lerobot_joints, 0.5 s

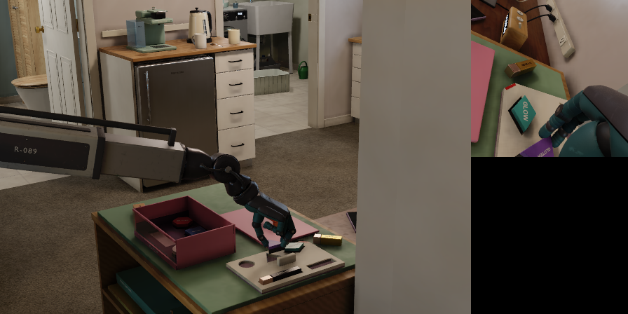R joints 29 77 159 -13 -39 19, 693 -367 867, 2 -3 -100, 75 -66 3, 26, tips 16 27 122, 24 68 123, 6 68 122, -8 29 64, -17 31 56. Torso joints 704. Base. Camera -358 -1411 1554, 63 71 -30, 74 -67 -3
{"j1.pos": 28.8, "j2.pos": 76.9, "j3.pos": 158.5, "j4.pos": -12.8, "j5.pos": -39.4, "j6.pos": 19.5, "grip.pos": 28, "thumb_x.pos": 15.6, "thumb_y.pos": 27.3, "thumb_z.pos": 121.6, "index_x.pos": 23.6, "index_y.pos": 68.4, "index_z.pos": 122.8, "middle_x.pos": 5.8, "middle_y.pos": 68.0, "middle_z.pos": 122.4, "ring_x.pos": -7.7, "ring_y.pos": 29.0, "ring_z.pos": 64.1, "little_x.pos": -16.7, "little_y.pos": 31.0, "little_z.pos": 56.3, "t1.pos": 703.7, "forward.pos": 0.0, "left.pos": 0.0, "turn_left.pos": 0.0}

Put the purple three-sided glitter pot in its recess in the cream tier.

{"j1.pos": 26.6, "j2.pos": 75.8, "j3.pos": 165.7, "j4.pos": -22.7, "j5.pos": -41.2, "j6.pos": 25.0, "grip.pos": 12, "thumb_x.pos": 16.2, "thumb_y.pos": 37.0, "thumb_z.pos": 119.2, "index_x.pos": 22.6, "index_y.pos": 63.0, "index_z.pos": 121.8, "middle_x.pos": 6.0, "middle_y.pos": 63.2, "middle_z.pos": 121.2, "ring_x.pos": -8.0, "ring_y.pos": 29.3, "ring_z.pos": 62.4, "little_x.pos": -16.6, "little_y.pos": 31.1, "little_z.pos": 57.6, "t1.pos": 703.7, "forward.pos": -0.1, "left.pos": -0.1, "turn_left.pos": 0.0}
